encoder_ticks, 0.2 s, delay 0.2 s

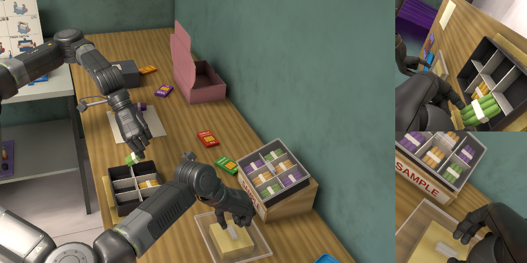R joints 95 51 -77 84 -115 66 -146, 652 -299 81, 4 0 -100, 100 4 4, 26, tips 15 26 125, 24 67 126, 7 67 125, -10 40 66, -22 39 60. L joints 108 37 -91 113 86 -50 -16, 479 6 107, 38 -1 -93, -1 100 -2, 15, tips 15 -26 124, 15 -67 125, 7 -43 69, -9 -41 61, -21 -40 56. Torso joints 188. Base. Camera 332 -930 853, 26 77 -58, 95 -29 4
3125,2623,1170,3007,743,2796,386,26,15,26,125,24,67,126,7,67,125,-10,40,66,-22,39,60,3277,2467,1016,3338,3030,1485,1870,15,15,-26,124,15,-67,125,7,-43,69,-9,-41,61,-21,-40,56,188,0,0,2048

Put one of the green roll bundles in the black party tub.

3125,2623,1170,3007,743,2796,387,26,15,26,125,23,67,125,7,67,125,-10,40,66,-22,39,60,3312,2289,995,3376,2785,1449,2160,0,15,-29,123,15,-65,124,6,-43,69,-10,-41,61,-21,-39,56,187,0,0,2048
